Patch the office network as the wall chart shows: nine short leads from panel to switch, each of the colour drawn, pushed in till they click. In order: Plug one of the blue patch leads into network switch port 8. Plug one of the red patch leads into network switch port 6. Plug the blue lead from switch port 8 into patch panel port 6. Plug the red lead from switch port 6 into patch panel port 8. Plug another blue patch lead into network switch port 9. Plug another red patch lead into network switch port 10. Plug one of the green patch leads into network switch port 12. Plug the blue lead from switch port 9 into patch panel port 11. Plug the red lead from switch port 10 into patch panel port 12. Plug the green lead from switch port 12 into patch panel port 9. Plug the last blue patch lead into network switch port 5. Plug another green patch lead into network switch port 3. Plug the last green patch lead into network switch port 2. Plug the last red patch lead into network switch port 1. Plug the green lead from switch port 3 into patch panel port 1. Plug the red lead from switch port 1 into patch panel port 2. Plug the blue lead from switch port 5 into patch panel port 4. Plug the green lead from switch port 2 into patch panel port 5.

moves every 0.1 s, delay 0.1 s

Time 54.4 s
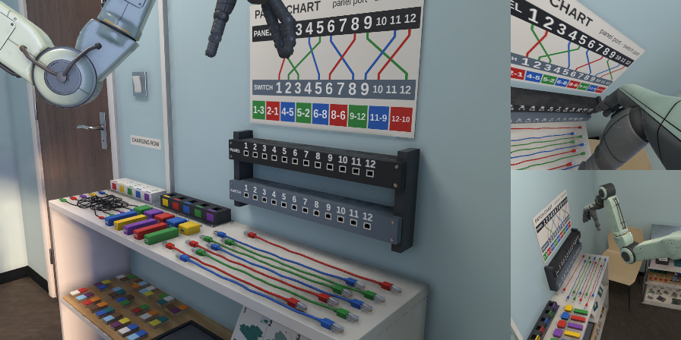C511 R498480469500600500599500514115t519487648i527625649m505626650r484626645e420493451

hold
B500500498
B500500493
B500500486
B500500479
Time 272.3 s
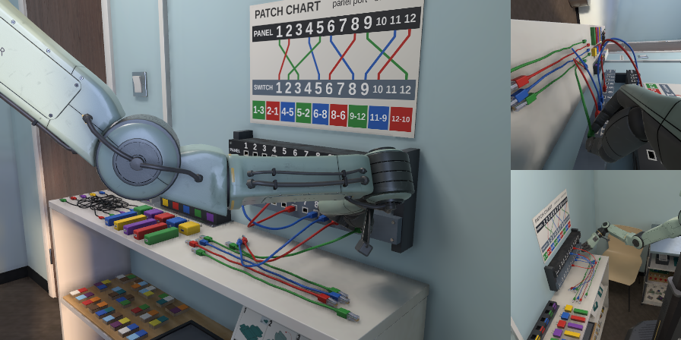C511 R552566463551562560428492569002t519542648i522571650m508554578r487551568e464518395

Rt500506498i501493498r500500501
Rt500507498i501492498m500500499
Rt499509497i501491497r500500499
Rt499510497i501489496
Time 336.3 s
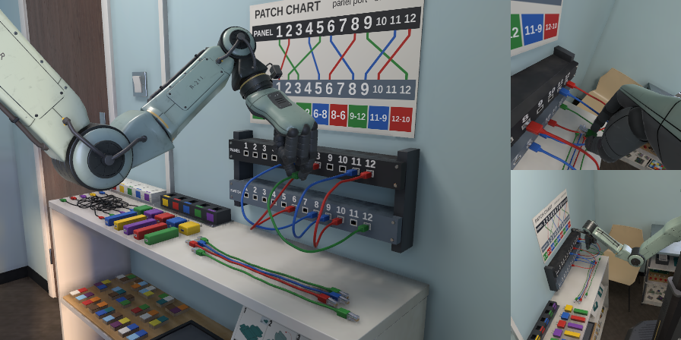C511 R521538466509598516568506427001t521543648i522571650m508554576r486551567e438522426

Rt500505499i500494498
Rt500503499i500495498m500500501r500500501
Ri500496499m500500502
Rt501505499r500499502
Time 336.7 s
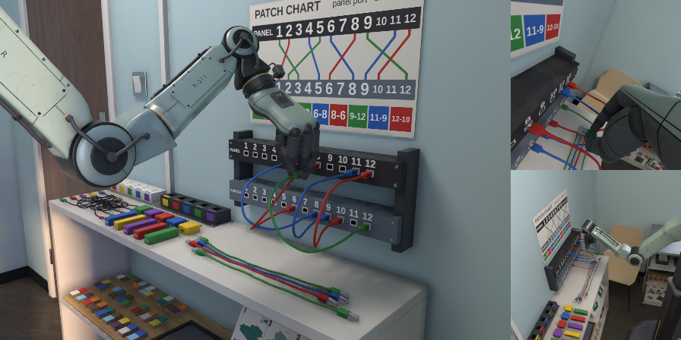C511 R522538466509598516567506426002t520542648i521571650m508554576r486552567e438522426

hold
R504500504499499500500
R508500509498499501500
R513499514497498501500t500504499i501494498m500500501
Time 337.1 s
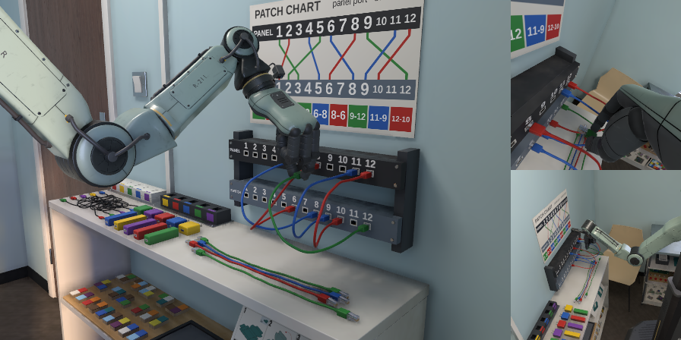C511 R523538468508598515568506427001t520542648i521572650m508554578r486551569e439520427

R517499517497498501500
R518499518497498501500t500505499i501493498
R517499517497498500500t500507498i501493498m500500499
R514499514498498500500t500508498i501492498r500501499
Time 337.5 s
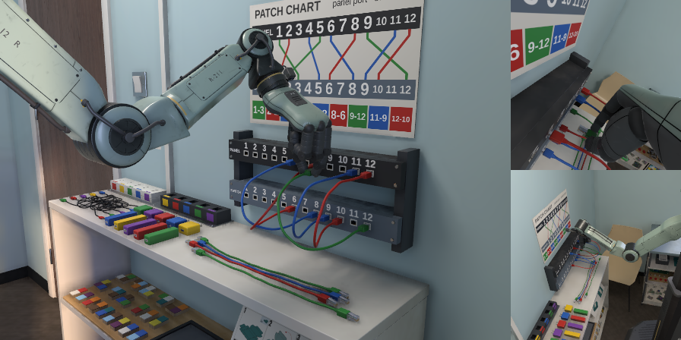C511 R530538475506599511570504429002t520542649i521571650m508554578r486551569e445513434

R510499511498499500500t501509497i502490497m500500498
R505499506t501508498i501492498r500501498
Rt501504499i501495499r500500499
Rm500500501r500500501
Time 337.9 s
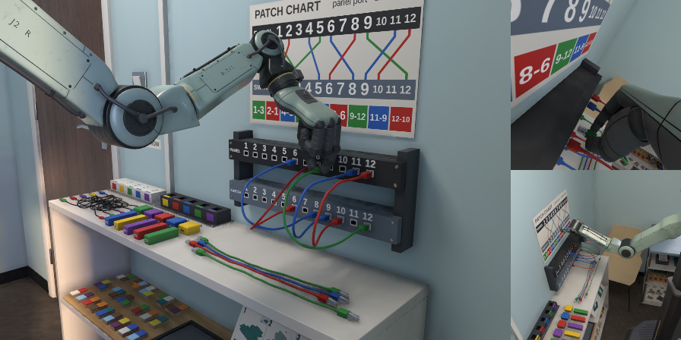C511 R534537479505600508571502429001t520543648i521571650m508554576r486552568e447509436

R500500499r500499502
Rm500500502
R500500500
R501500502497500499500
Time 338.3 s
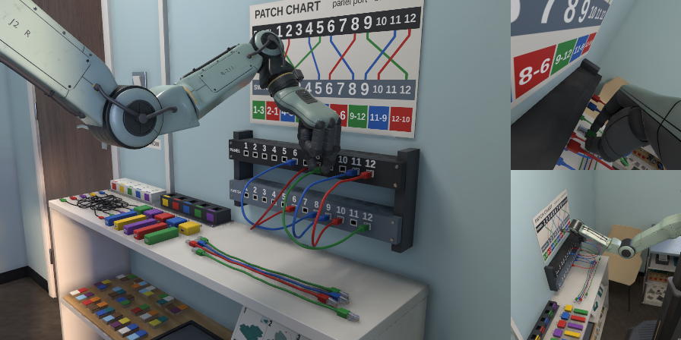C511 R534537479506600508571502429001t520542649i522572650m508554578r486551570e447509436

R502500503495501498500
R502500504496501498500
R502499504
R503499502
